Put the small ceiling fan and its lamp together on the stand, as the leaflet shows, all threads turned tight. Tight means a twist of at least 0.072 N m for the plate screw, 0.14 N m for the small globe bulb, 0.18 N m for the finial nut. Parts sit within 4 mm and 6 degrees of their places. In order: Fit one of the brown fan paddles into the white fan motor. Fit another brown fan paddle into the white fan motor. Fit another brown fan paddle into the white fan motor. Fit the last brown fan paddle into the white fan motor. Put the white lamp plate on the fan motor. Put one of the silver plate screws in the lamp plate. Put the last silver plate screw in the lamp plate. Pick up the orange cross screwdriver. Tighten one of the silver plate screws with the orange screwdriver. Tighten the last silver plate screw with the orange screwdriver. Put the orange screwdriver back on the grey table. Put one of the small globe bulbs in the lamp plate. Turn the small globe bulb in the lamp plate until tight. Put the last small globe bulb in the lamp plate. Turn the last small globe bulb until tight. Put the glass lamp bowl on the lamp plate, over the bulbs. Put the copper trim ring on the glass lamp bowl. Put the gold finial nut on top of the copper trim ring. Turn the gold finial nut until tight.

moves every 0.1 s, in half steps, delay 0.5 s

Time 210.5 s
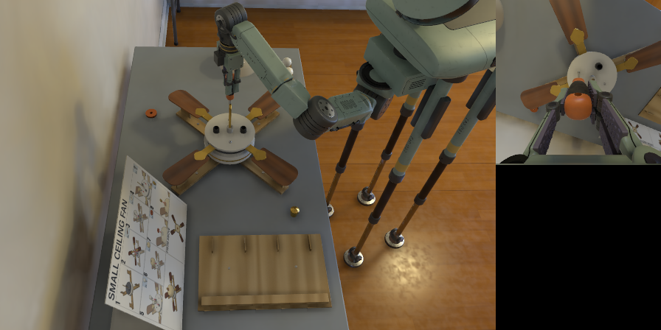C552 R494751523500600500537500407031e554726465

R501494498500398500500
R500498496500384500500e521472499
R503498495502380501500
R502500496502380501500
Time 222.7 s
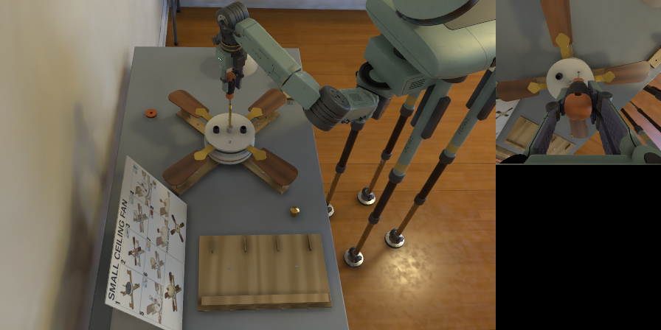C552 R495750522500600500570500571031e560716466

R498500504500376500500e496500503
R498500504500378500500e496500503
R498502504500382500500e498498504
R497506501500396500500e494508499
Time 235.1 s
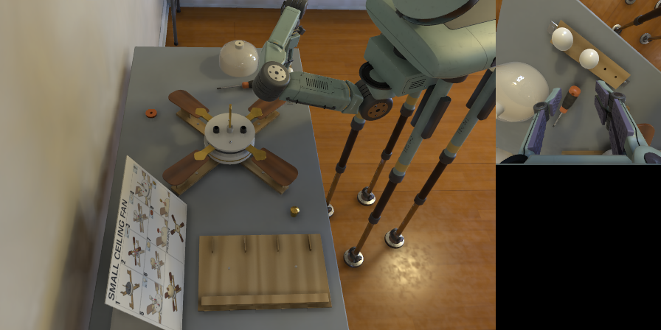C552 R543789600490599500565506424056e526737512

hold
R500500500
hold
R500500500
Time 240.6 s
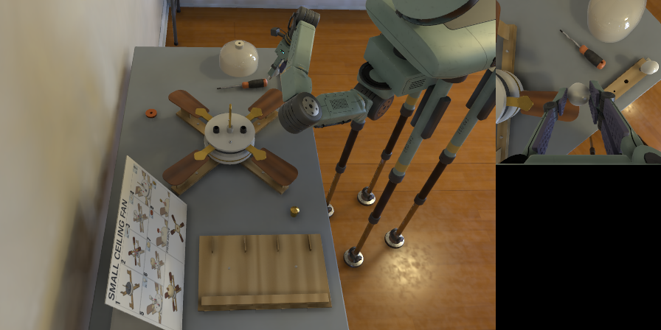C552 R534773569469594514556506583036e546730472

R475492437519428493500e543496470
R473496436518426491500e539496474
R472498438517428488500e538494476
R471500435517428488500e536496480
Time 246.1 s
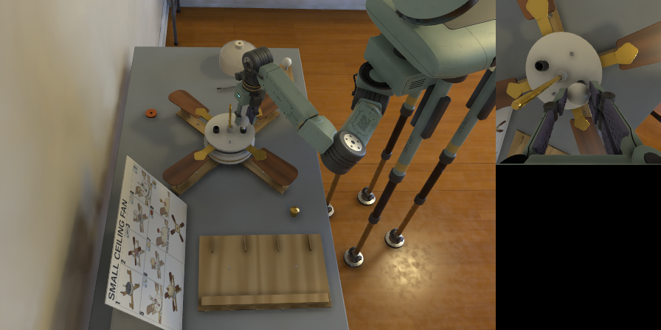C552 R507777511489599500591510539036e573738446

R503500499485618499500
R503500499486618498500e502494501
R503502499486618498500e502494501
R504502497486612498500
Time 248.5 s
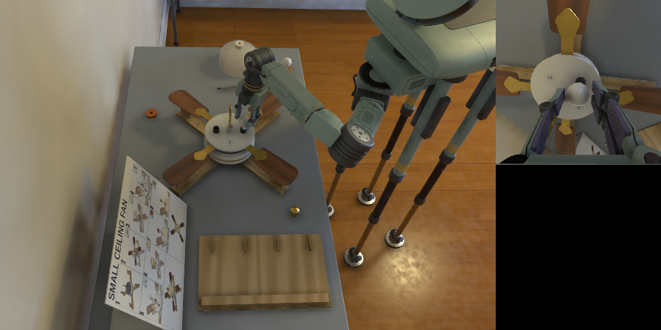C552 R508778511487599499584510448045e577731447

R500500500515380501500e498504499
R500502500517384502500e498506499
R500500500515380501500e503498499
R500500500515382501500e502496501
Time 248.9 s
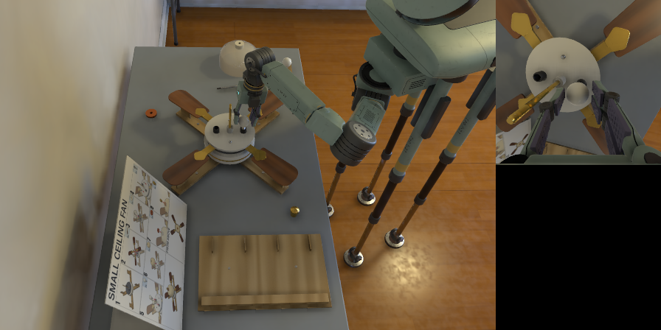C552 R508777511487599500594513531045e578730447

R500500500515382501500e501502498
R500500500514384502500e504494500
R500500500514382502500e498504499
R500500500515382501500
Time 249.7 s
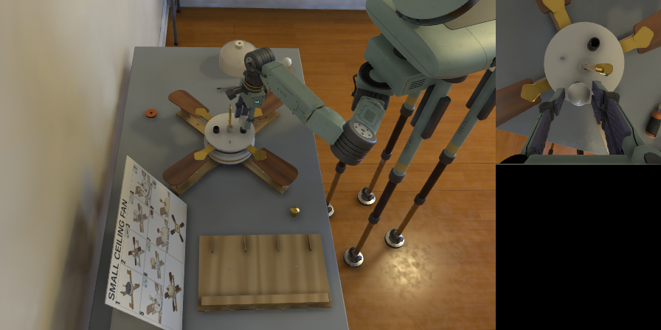C552 R508778511487599499453495588045e578729447

R500500500504472497500
R499500502498518499500
R500500500494564499500
R502500501490598497500e483542489
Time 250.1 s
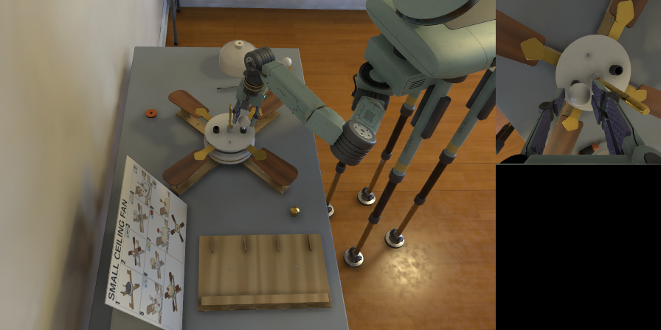C552 R508777511487599499403488522045e578729447

R502500501487614498500
R502502501486620498500
R502502501486620498500
R503502499486618498500
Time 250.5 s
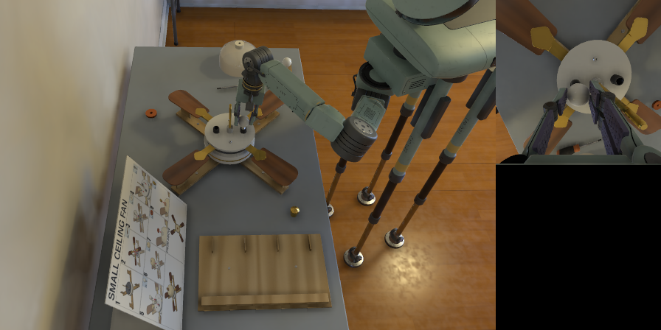C552 R507777511489599499401489512036e578727448

R503500499487616498500e498506499
R503500499486616498500
R503500499486618498500e501492503
R501500498486614498500e499496502
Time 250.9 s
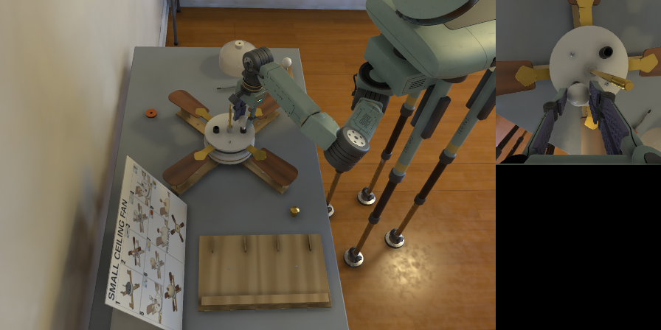C552 R507777511488599499442494581036e575735446

R501500498485616499500e497502501
R500500500485616499500e502492501
R502500501485616499500
R502500501485618499500e502494501
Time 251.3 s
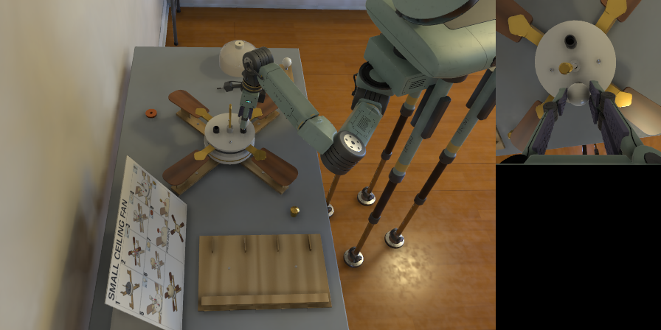C552 R507778511489599500522503597037e573739446

R503500499487616498500e504494500
R503500499487616498500
R503500499487616498500e500500500
R503500499487614498500e502494501
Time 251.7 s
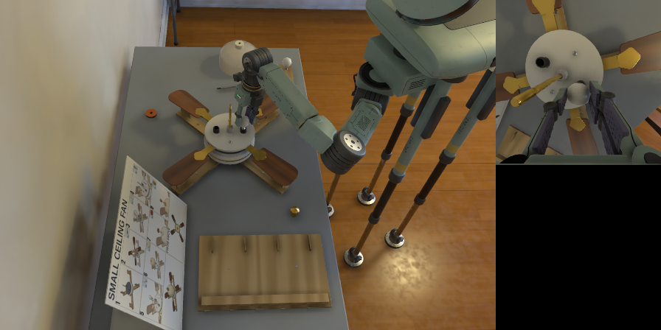C552 R507778511489599499588510547036e573738446

R503500499485616499500
R503500499486616498500e499496502
R503500499486616498500
R503500499486614498500e501490503
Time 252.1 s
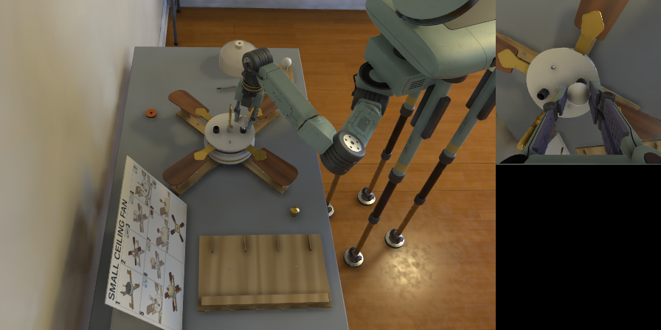C552 R507778511489599500593510464036e573739446

R503502499487596498500e504488502
R501502498489576499500
R501500498494544499500
R501500498496518498500
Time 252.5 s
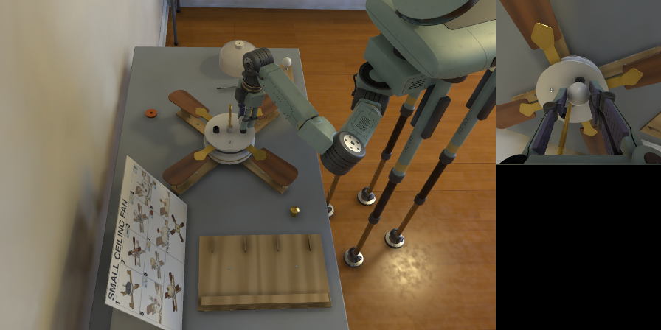C552 R507778511488599500524503403037e573739446

hold
hold
R501500498501484503509
R501500498502464505500
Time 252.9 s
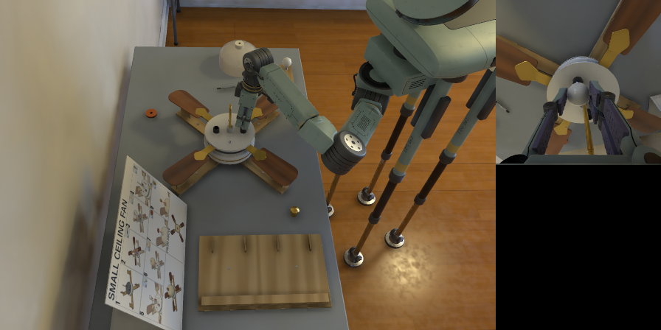C552 R508778511489599500471497404036e573739446

R500500500506430505500e515474501
R499500502513402502500
R500500500515386501500
R500500500515384501500
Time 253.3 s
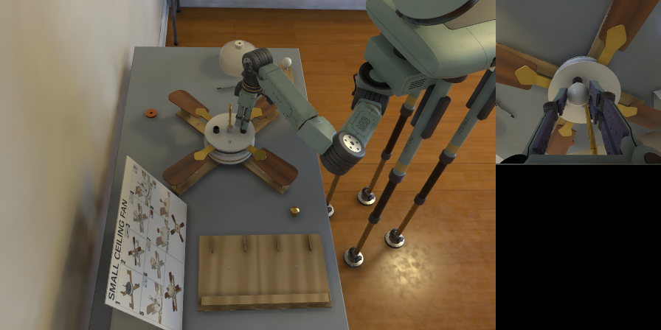C552 R508778511489599500468497405036e573739446

R500500500515384501500e514474502
R500500500517384502500e506492501
R500500500517384502500e504494500
R500500500515386501500e498504499
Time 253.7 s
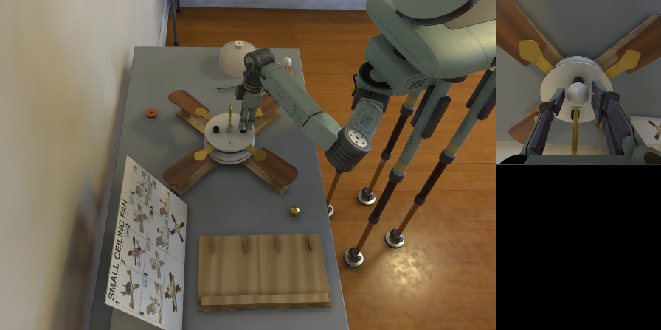C552 R508778511487599499524502403045e575735446

R500498500515384501500e502496501
R500500500514384502500e498506499
R500500500514386502500e500500500
R500500500515386501500e498504499
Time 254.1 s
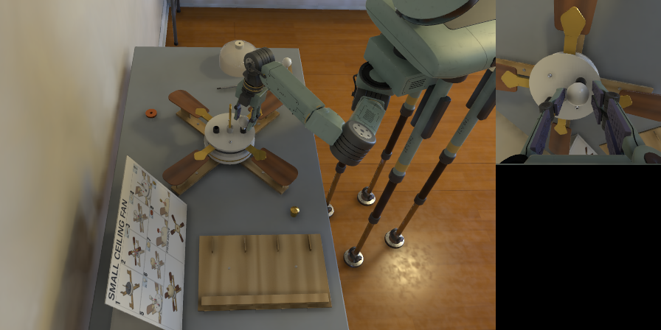C552 R508778511487599500593512464045e578729447

R500500500515382501500e501500498
R500500500517382502500e502498501
R500500500517382502500e501502498
R500500500515384501500e502496501
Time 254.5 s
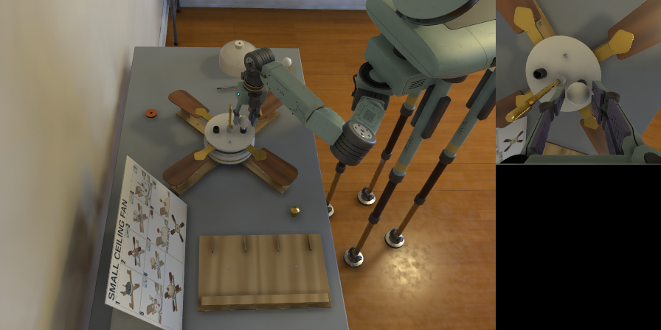C552 R508778511487599499592513537045e578729447

R500500500515384501500e496506500
R500500500515384501500
R500500500515386501500e498504499
R500500500515382501500e498502499
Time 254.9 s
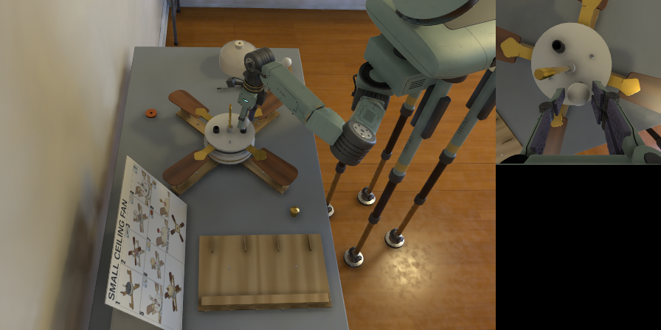C552 R508778511487599499532505595045e578729447

R500500500515384501500e504492502
R500500500515386501500e500498500
R500500500512400499500e498502499
R500500500508426497489
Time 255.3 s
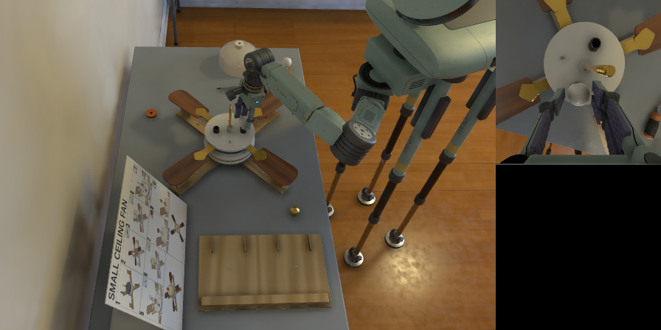C552 R508778511487599499450494586045e578729447

R500500500504472497500
R500500500498516499500
R500500500494564499500
R500502500490600497500
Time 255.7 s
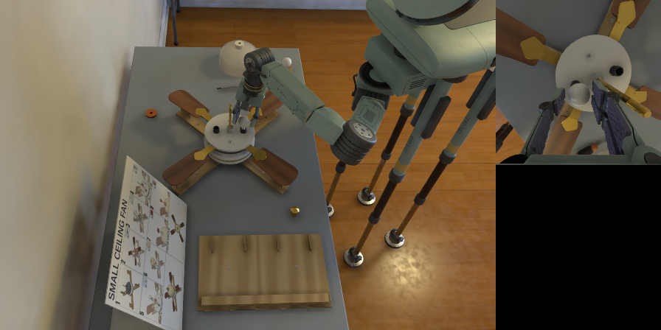C552 R508778511487599499403488521045e578729447

R502502501487614498500
R502502501487616498500e480542495
R502502501486616498500
R502502501486618498500e489516499
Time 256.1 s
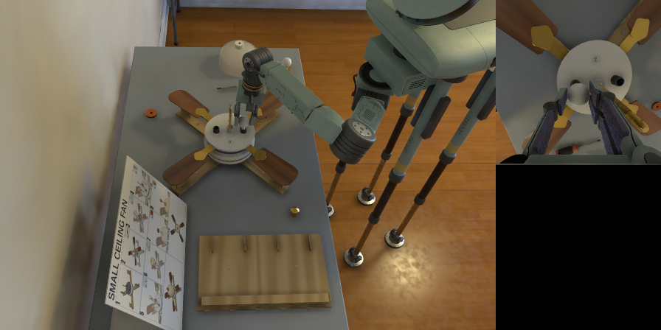C552 R507778511489599499401489510036e577728447

R503502499486616498500e497500501
R503500499486616498500
R503500499486616498500e502494501
R501500498485616499500
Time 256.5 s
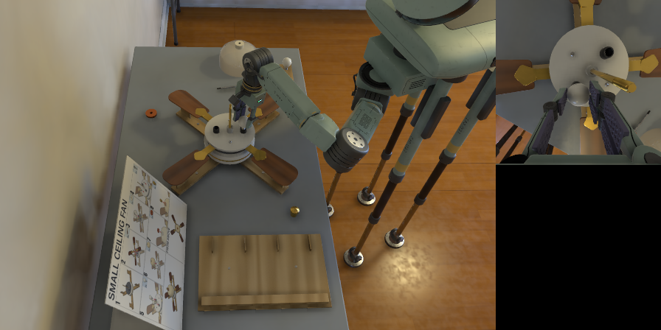C552 R507778511489599500441493580037e574736446

R500500500487616500500e499498502
R500500500487618498500e501492503
R500500500485616499500
R502500501485616499500e502492501
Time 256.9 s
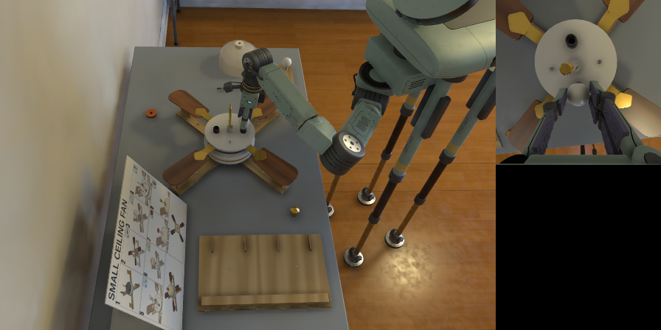C552 R507778511489599500521503598037e573739446

R502500501487616500500e502496501
R502500501487618500500
R502500501487616498500e500498500
R503500499486618498500
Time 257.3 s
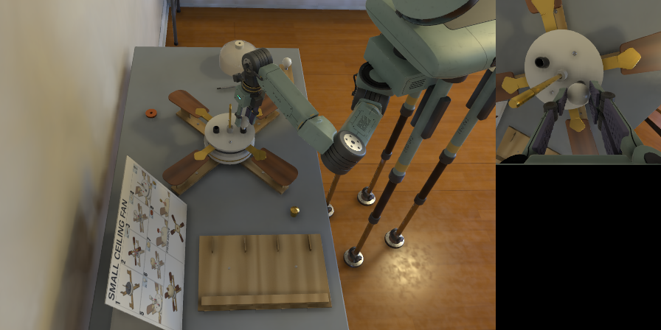C552 R507778511489599500587509548036e573738446

R503500499486616498500e500498500
R503500499487616498500e504494502
R503500499486618498500
R503502499486614498500e501492503
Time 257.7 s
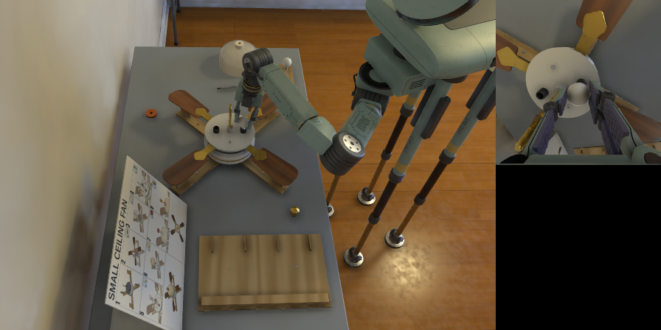C552 R507778511488599500593511465036e573739446

R501502498487598498500e501490503
R501502498489576499500
R501500498494542499500
hold
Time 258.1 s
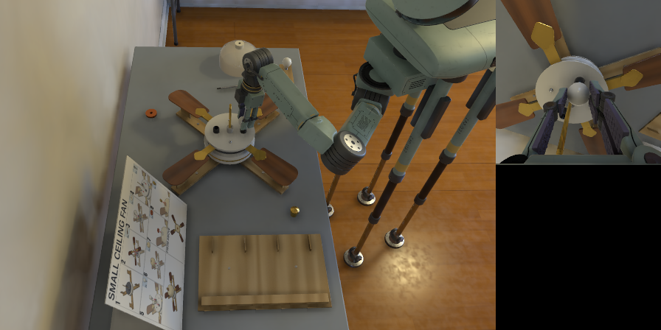C552 R507778511488599500536504407037e573739446

R501500498498502499500
hold
hold
R500500500501486503509
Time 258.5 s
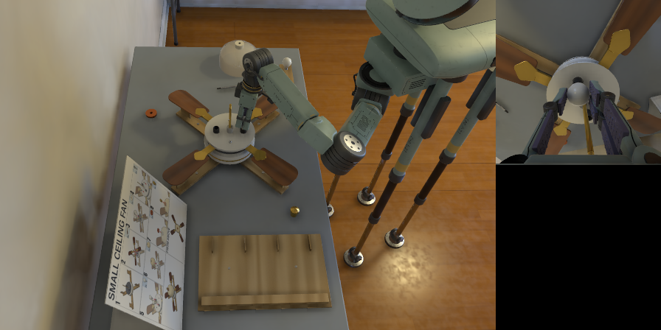C552 R508778511489599500471497404036e573739446

R500500500502466505500
R500500500507432503500
R502500501513402502500
R500500500515386501500
R500500500515386501500e519458507
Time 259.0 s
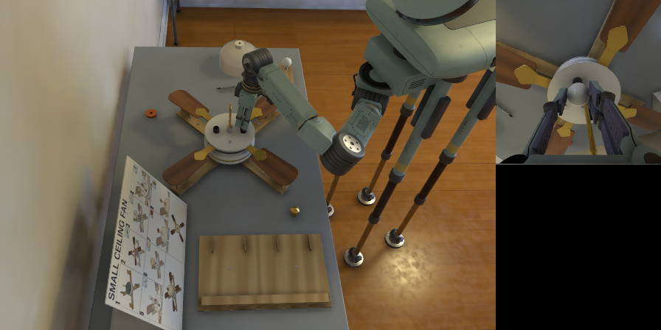C552 R508778511489599500469496405036e573739446

R500500500517384502500
R500498500514386502500e504492500
R500500500515384501500
R499502502517384502500e496510498
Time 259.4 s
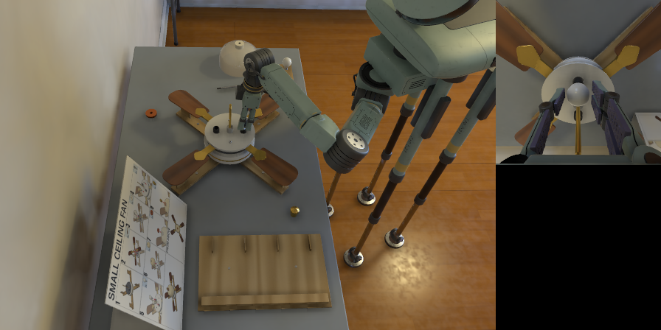C552 R508779511487599499515501401045e575736446

R500500500515382501500e501502498
R500500500515384501500e502496501
R500498500515384501500e503498499
R500500500514384502500e504496500
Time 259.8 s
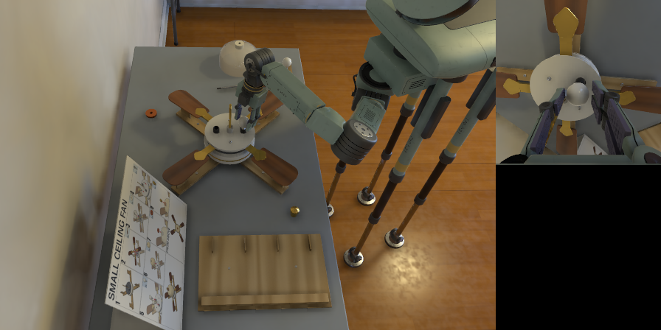C552 R508778511487599499583511446045e578729447

R500500500514382502500e499506497
R500500500515386501500
R500500500517388502500e499506497
R500500500515384501500e499504497
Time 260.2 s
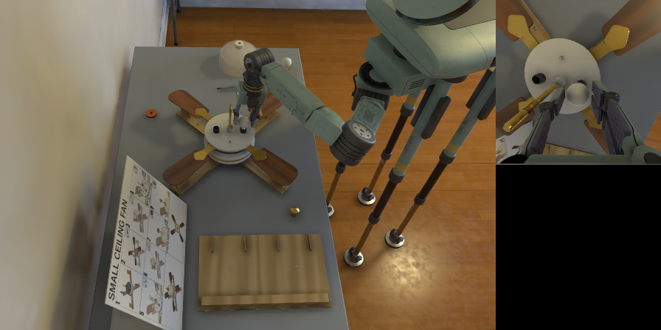C552 R508779511487599499595513528045e578729447

R500500500515382501500e498504499
R500500500515384501500e500502500
R500500500514386502500e504496500
R500500500515386501500e498504499
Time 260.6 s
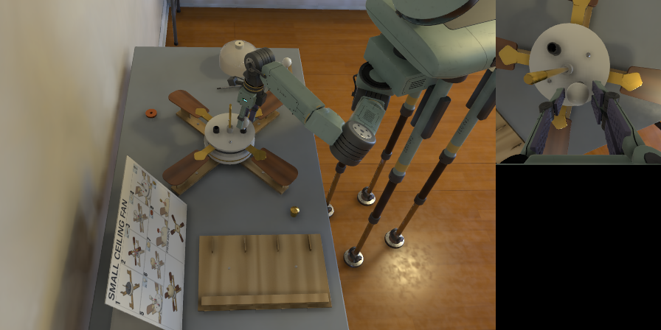C552 R508779511487599499542506591045e578729447

R500500500515384501500e502494501
R500500500515388501500e496506498
R500500500512404499500e494506499
R500500500511428496487
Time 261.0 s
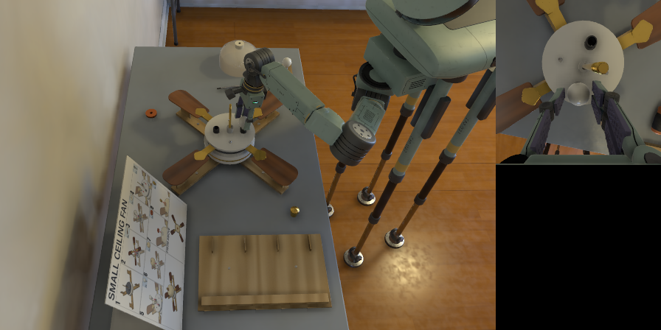C552 R508778511487599499450494586045e578729447

R500500500504470497500
R500500500498516499500
R500500500492564498500
R500502500487598498500
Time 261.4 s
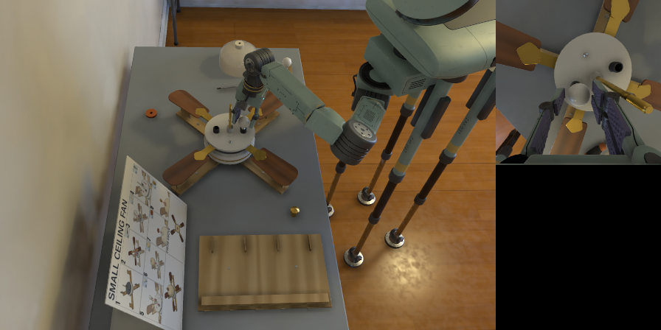C552 R508778511487599499405488530045e578729447

R500502500487614498500e481544493
R500502500487618498500
R500500500486614498500
R500500500486618498500e495502502
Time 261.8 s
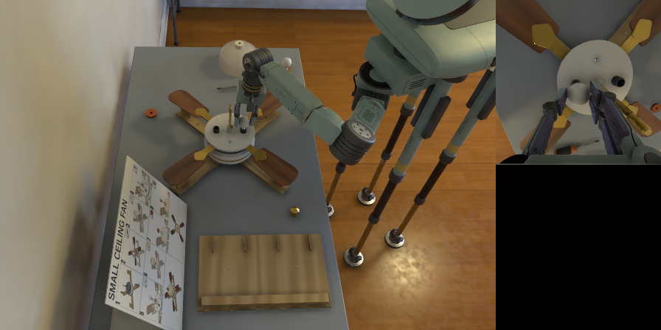C552 R508778511489599499401489506037e577730447

R500502500484618497500
R500500500483618498500e495500502
R500500500485618499500e501490503
R502500501485616499500
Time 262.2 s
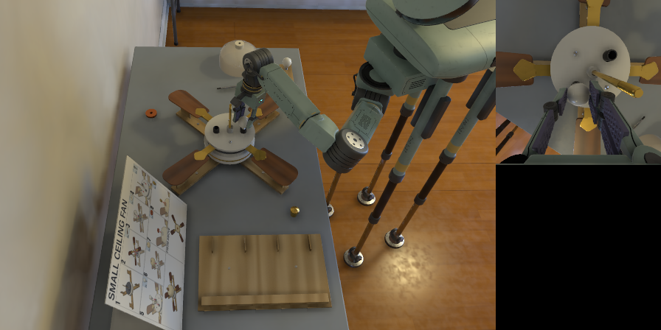C552 R507778511488599500432492573036e574738446

R502500501485616499500e502492501
R502500501485616499500e502492501
R502500501485618499500
R502500501486616502500e502496501
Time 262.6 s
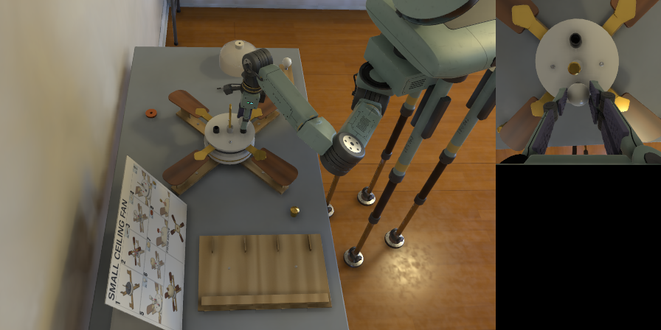C552 R507779511489599500512501599036e573740446

R503500499487616500500
R503500499487618500500e501504498
R503498499487618500500e504494500
R503498499487616498500
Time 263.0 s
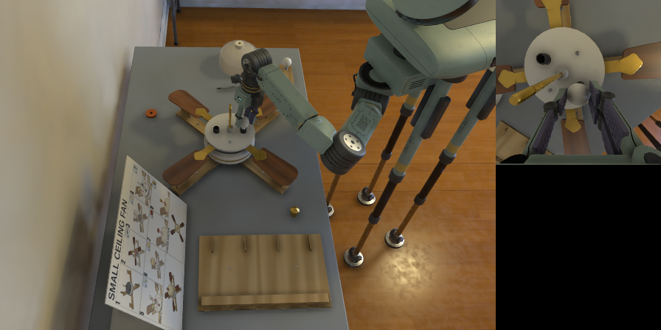C552 R507779511490599500588509547036e572739446

R501498498486618498500e501490503
R500500500484616497500e498488504
R502500501485620499505
R501498498487616498500e500500500
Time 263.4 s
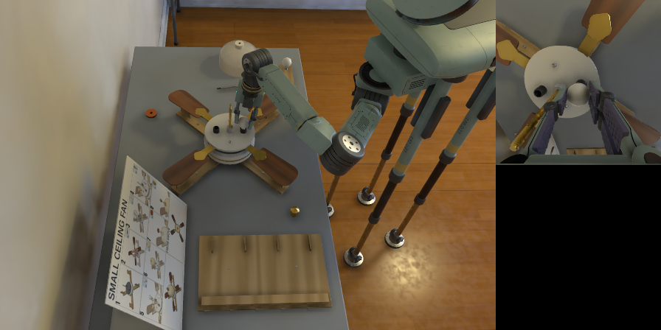C552 R507779511489599500596511474036e573740446

R503500499489600499500e504490502
R503500499489580499500
R501500498494546499500
R500500500498518499500
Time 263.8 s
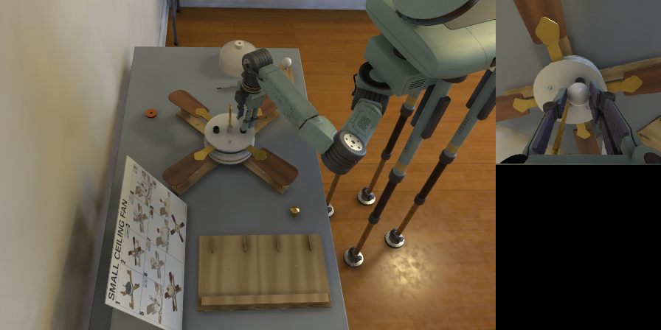C552 R507779511489599500546505411037e573738446

R500500500500506500500
hold
R500500500500504500510
hold
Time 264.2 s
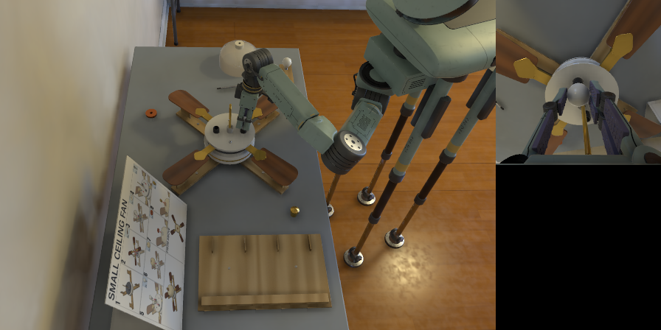C552 R508779511489599499477497403037e573739446

R500500500500502500500
hold
R500498500
R500494500
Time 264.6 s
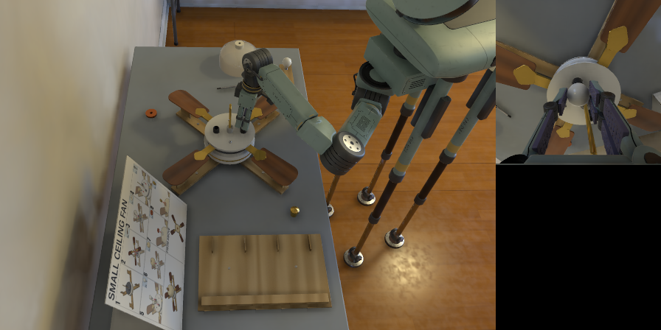C552 R508779511489599499470496405036e573739446

R502486501
R504470500
R506456501
R509444509501494503500
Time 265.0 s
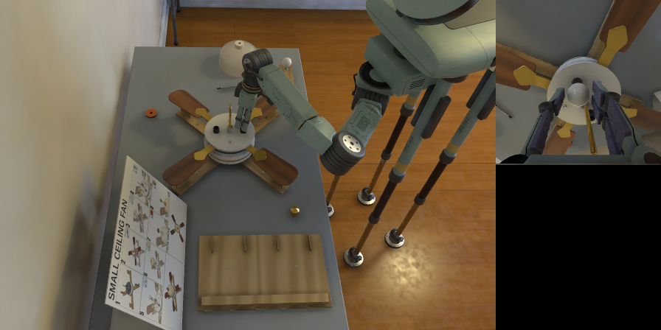C552 R508779511489599499469496405046e573739446

R513442520502488505510
R519452538503474508500
R528466558507462512500
R532484580512448517500
